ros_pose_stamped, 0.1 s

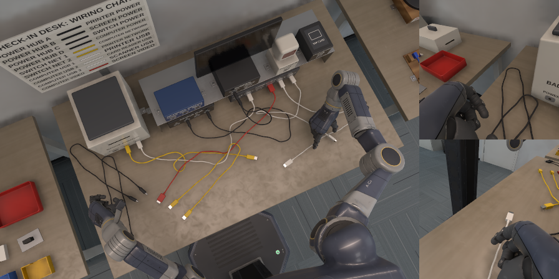R 335 -464 798, -47 -12 -87, -25 97 0, 58, tips 15 -2 124, 15 100 125, 6 43 74, -9 41 66, -21 39 59. L 457 330 874, 38 -29 -88, -61 -79 0, 13, tips 17 -27 107, 17 -67 108, 7 -43 74, -10 -40 66, -22 -39 59. Base. Camera 302 36 1996, 17 -8 -98, -42 -91 0
right_pose: {position: {x: 0.3350, y: -0.4639, z: 0.7981}, orientation: {x: 0.120, y: -0.961, z: 0.031, w: 0.249}}
right_gripper: {position: 0.0584}
right_thumb: {thumb_x: 0.0150, thumb_y: -0.0017, thumb_z: 0.1235}
right_index: {index_x: 0.0147, index_y: 0.1002, index_z: 0.1249}
right_middle: {middle_x: 0.0063, middle_y: 0.0432, middle_z: 0.0745}
right_ring: {ring_x: -0.0095, ring_y: 0.0406, ring_z: 0.0660}
right_little: {little_x: -0.0209, little_y: 0.0393, little_z: 0.0593}
left_pose: {position: {x: 0.4567, y: 0.3304, z: 0.8740}, orientation: {x: 0.919, y: -0.311, z: 0.231, w: 0.078}}
left_gripper: {position: 0.0132}
left_thumb: {thumb_x: 0.0170, thumb_y: -0.0270, thumb_z: 0.1065}
left_index: {index_x: 0.0172, index_y: -0.0671, index_z: 0.1081}
left_middle: {middle_x: 0.0065, middle_y: -0.0433, middle_z: 0.0745}
left_ring: {ring_x: -0.0098, ring_y: -0.0399, ring_z: 0.0658}
left_little: {little_x: -0.0216, little_y: -0.0391, little_z: 0.0594}
base: {forward: 0.0000, left: 0.0000, turn_left: 0.000}

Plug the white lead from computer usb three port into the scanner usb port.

right_pose: {position: {x: 0.3519, y: -0.4732, z: 0.8057}, orientation: {x: 0.190, y: -0.948, z: 0.050, w: 0.252}}
right_gripper: {position: 0.0719}
right_thumb: {thumb_x: 0.0157, thumb_y: -0.0123, thumb_z: 0.1227}
right_index: {index_x: 0.0157, index_y: 0.1061, index_z: 0.1238}
right_middle: {middle_x: 0.0063, middle_y: 0.0432, middle_z: 0.0746}
right_little: {little_x: -0.0207, little_y: 0.0393, little_z: 0.0594}
left_pose: {position: {x: 0.4571, y: 0.3306, z: 0.8734}, orientation: {x: 0.919, y: -0.311, z: 0.231, w: 0.078}}
left_gripper: {position: 0.0135}
left_thumb: {thumb_x: 0.0173, thumb_y: -0.0272, thumb_z: 0.1068}
left_index: {index_x: 0.0166, index_y: -0.0676, index_z: 0.1082}
left_middle: {middle_x: 0.0065, middle_y: -0.0433, middle_z: 0.0746}
left_ring: {ring_x: -0.0098, ring_y: -0.0399, ring_z: 0.0659}
left_little: {little_x: -0.0215, little_y: -0.0386, little_z: 0.0595}
